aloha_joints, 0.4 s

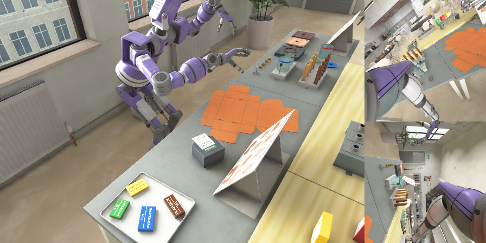R joints 110 38 -75 105 44 -19 -13, 627 48 288, 82 34 -45, -12 89 45, 96, tips 15 -12 123, 21 106 124, 4 106 125, -13 107 122. L joints 20 71 62 118 84 -105 11, 365 455 298, 0 0 -100, -100 0 0, 96, tips 15 12 123, 21 -106 124, 4 -106 125, -13 -107 122. Torso joints 324. Base. Camera 969 -1257 925, -39 68 -62, 88 48 -3
[0.353, 1.231, 1.084, 2.062, 1.462, -1.826, 0.194, 1.00, 0.015, 0.012, 0.123, 0.021, -0.106, 0.124, 0.004, -0.106, 0.125, -0.013, -0.107, 0.122, 1.928, 0.660, -1.304, 1.838, 0.768, -0.331, -0.230, 1.00, 0.015, -0.012, 0.123, 0.021, 0.106, 0.124, 0.004, 0.106, 0.125, -0.013, 0.107, 0.122, 0.324, 0.000, 0.000, 0.000]

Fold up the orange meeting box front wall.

[0.353, 1.231, 1.084, 2.061, 1.462, -1.826, 0.193, 1.00, 0.015, 0.012, 0.123, 0.021, -0.106, 0.124, 0.004, -0.106, 0.125, -0.013, -0.107, 0.122, 1.677, 0.818, -1.016, 1.831, 1.160, -0.721, -0.251, 1.00, 0.015, -0.012, 0.123, 0.021, 0.106, 0.124, 0.004, 0.106, 0.125, -0.013, 0.107, 0.122, 0.324, 0.000, 0.000, 0.000]
